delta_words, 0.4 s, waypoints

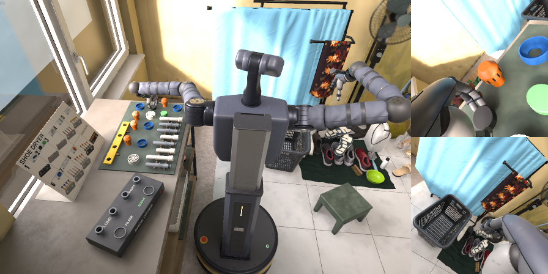R 670 851 1206, 0 100 0, 11 0 99, 96, tips 15 -12 123, 21 106 124, 4 106 125, -13 107 122, -28 104 102. L -351 1083 1404, 0 100 0, -43 0 -90, 34, tips 15 -23 124, 24 -72 125, 6 -72 125, -10 -40 62, -21 -40 56. Base. Camera 1113, -1 70 72, 100 1 0

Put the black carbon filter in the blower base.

R right 0 L up 7 close 15t501480495i499510498m500510497r500500496l500500498 B500500500
